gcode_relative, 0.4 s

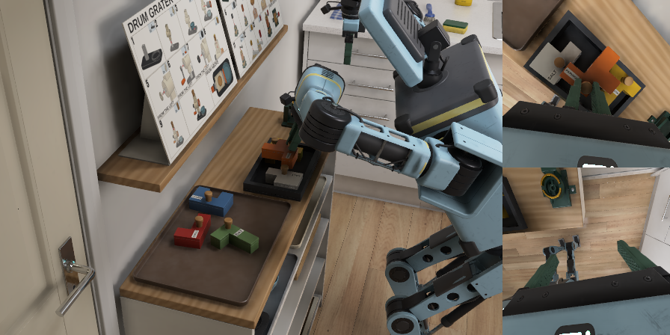R 358 -341 236, 0 0 -100, 0 -100 0, 110. L 488 23 98, 33 13 -93, 36 -93 0, 20. Base. Camera 340 1582 1010, 14 -83 -54, -98 -17 1

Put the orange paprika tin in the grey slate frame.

T2 G91 G1 X-0.9 Y0.3 Z-13.5 A0.0 B-0.2 C0.2 S0.0
